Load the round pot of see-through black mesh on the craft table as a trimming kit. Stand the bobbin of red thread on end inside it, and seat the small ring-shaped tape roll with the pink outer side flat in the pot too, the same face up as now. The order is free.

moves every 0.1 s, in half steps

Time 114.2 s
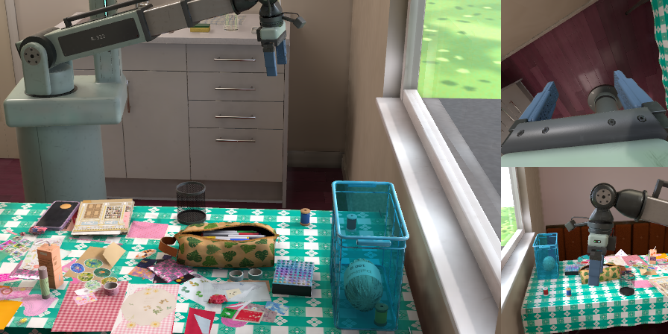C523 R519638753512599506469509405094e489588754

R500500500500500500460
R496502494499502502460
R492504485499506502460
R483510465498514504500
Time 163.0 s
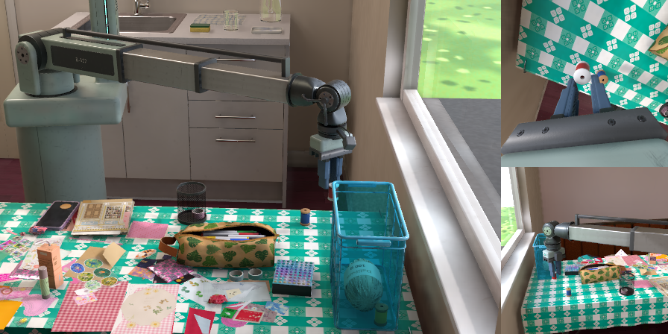C523 R548682647500600500416500446024e525625661

R413488510502538501500
R416490509502538501500
R416490509500538500500
R416490509500536500500
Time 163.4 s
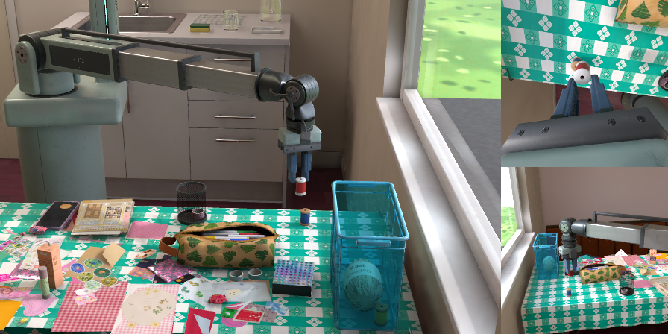C523 R529680649500600500404500473024e507623664

R415490511500538500500
R415490511499538502500
R412490509499538502500
R416490509500536500500
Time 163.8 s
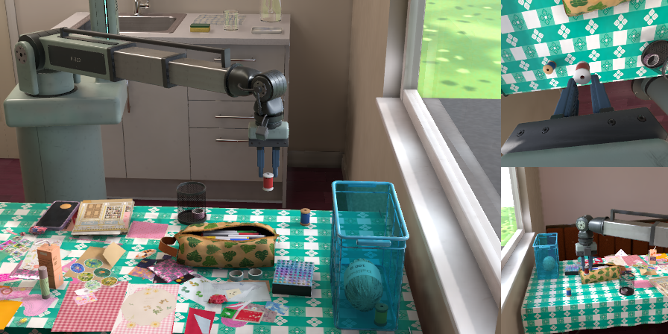C523 R508677651500600500400500505024e489621667

R416488509500536500500
R416488509500538500500
R418490510500538500500
R416494509500538500500
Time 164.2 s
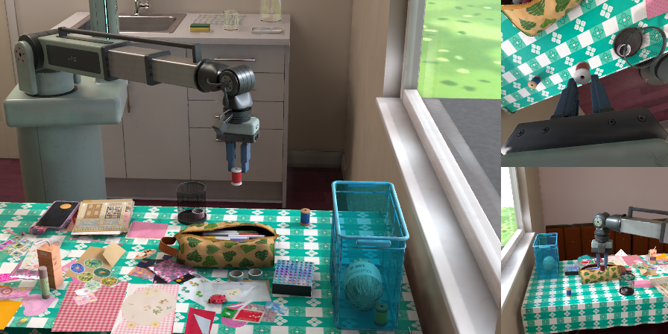C523 R490675653501600500406501533024e471619670

R420498511501536503500
R425502509501536503500
R429506506500538500500
R432510508500538500500
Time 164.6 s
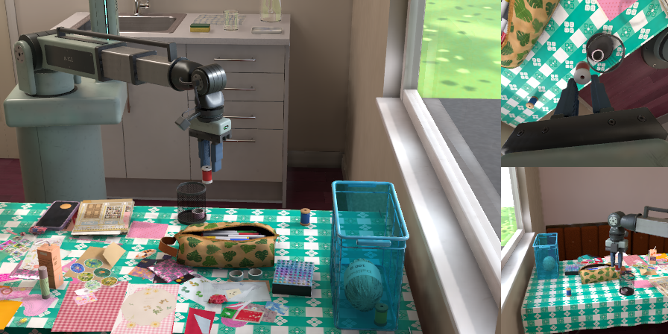C523 R475675655500600500416500555024e455619673

R437514508500536500500
R453512506499528502500
R467510504499518502500
R486506502500508500500
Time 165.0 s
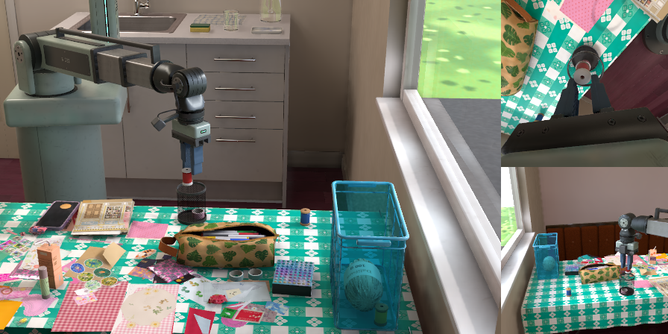C523 R463678657500600500432500574024e446622675

R496502500
hold
hold
R500508500
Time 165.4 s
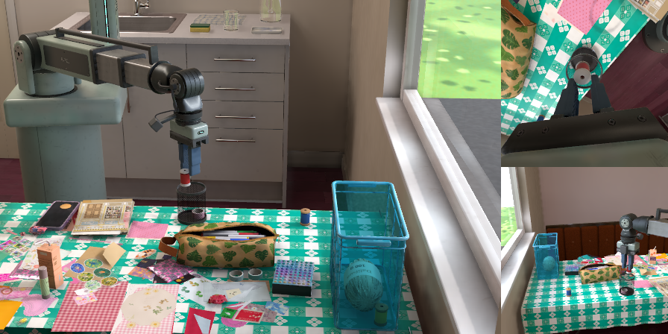C523 R462678657500600500433500574024e445622675

R500518500
R500530500
R502538501
R503544499
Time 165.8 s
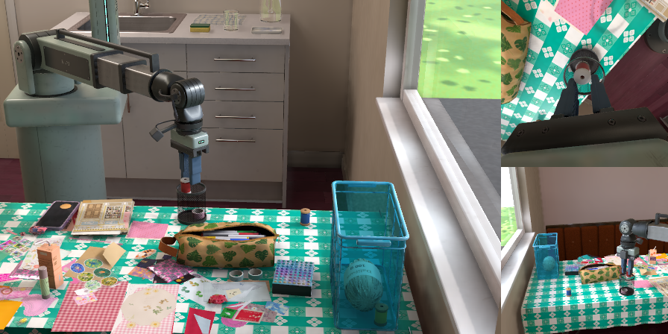C523 R462685657500600500433500574024e445627675

R500544500
R498544499
R500544500
R500538500
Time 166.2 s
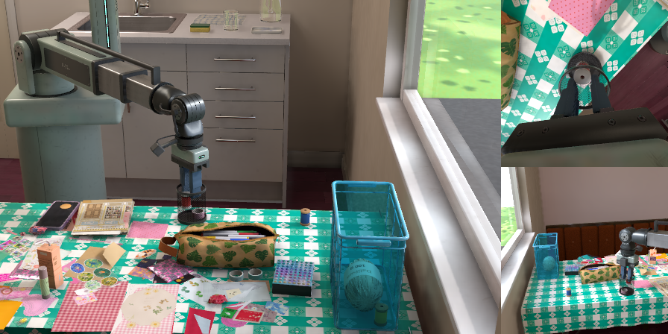C523 R462694657500600500433500574024e445635675

R500534500
R500530500
R500524500
R500520500
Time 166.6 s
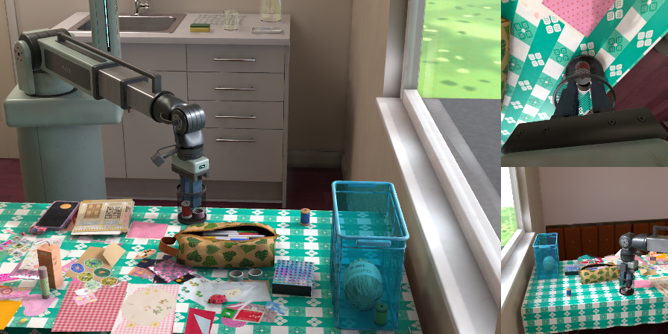C523 R462700657500600500433500574024e445641675

R500516500
R500508500
hold
R500500500
hold
R500500500500500500503
hold
R500498500
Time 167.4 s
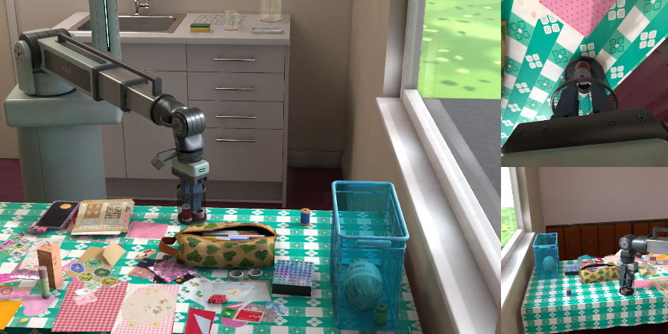C523 R462702657500600500433500574024e445643675

R500490500
R500478500
R500462500
R500446500500500500533
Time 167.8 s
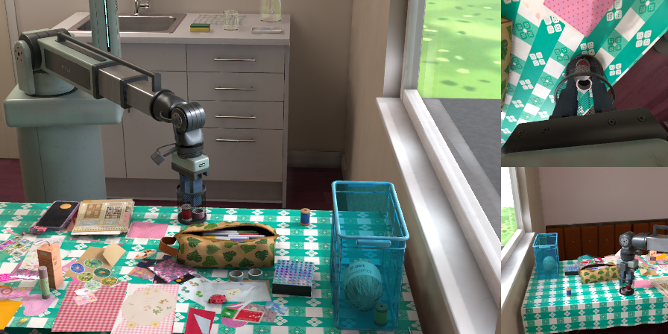C523 R462699657500600500433500574027e445639675

R500426500
R500410500
R500410500
R500420500
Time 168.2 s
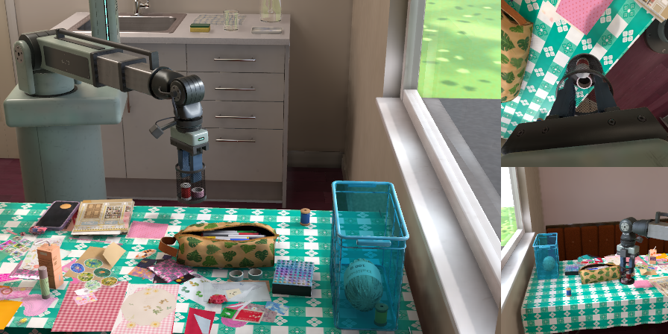C523 R462680657500600500433500574033e445624675

R500444500
R500466500
R500484500
hold
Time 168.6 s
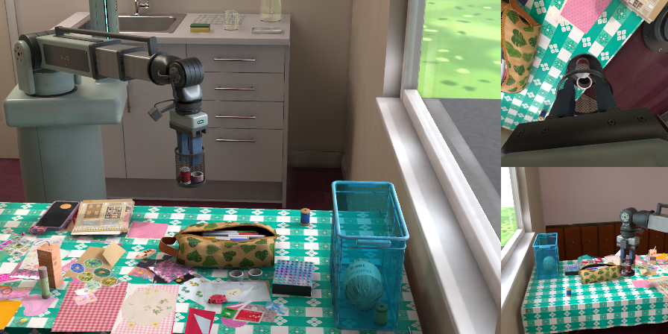C523 R462671657500600500433500574034e445616675

hold
hold
hold
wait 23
R500510500
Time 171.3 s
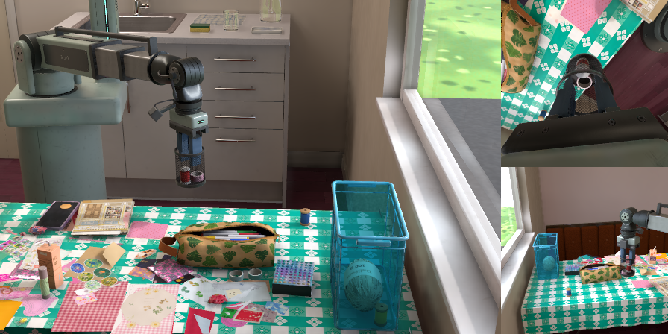C523 R462671657500600500433500574034e445616675

R500524500
R500542500
R500554500
R500564500
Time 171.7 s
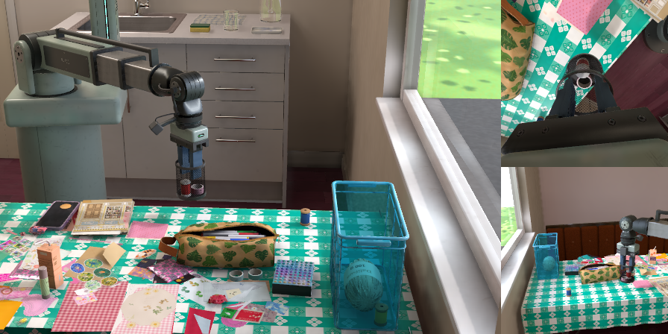C523 R462681657500600500433500574034e445624675

R500562500
R500558500
R500546500
R500536500
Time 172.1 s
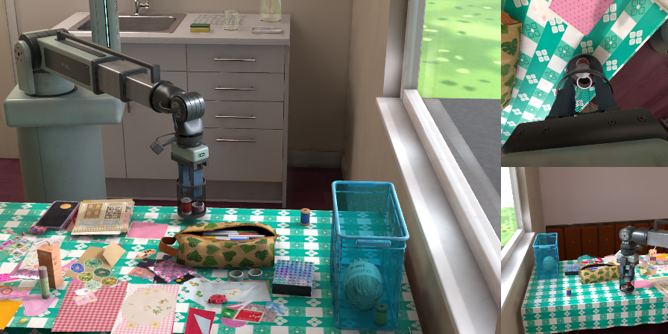C523 R462693657500600500433500574034e445634675

R500524500
R500518500
R500512500
R500506500
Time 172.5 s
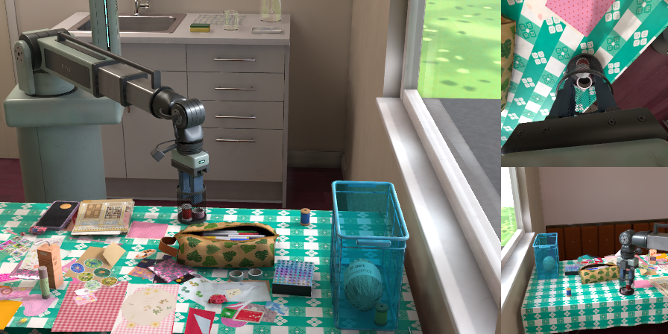C523 R462697657500600500433500574034e445638675

R500502500
R500500500500500500497
hold
hold
hold
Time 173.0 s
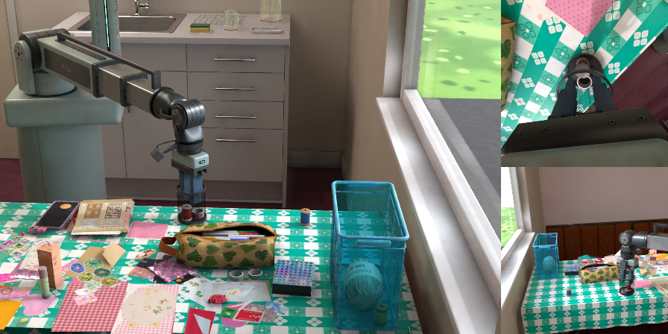C523 R462697657500600500433500574029e445638675

R500500500500500500497
hold
R500500500500500500497
hold
